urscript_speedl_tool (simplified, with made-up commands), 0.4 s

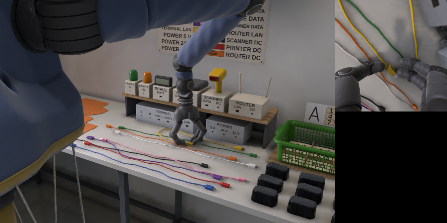R 93 657 1359, 7 99 -10, 93 -3 36, 28, tips 0 -26 159, 15 25 159, -15 25 160. Base. Camera 662, 0 35 94, 100 0 0

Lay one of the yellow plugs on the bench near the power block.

speedl(in_tool([-0.005, 0.002, -0.032, 0.00, 0.00, 0.00]), a=5)
rq_move(214)
set_thumb([0.000, 0.007, -0.003])
set_index([0.000, -0.016, -0.006])
set_middle([0.000, -0.007, -0.002])
set_base([0.000, 0.000, 0.000])
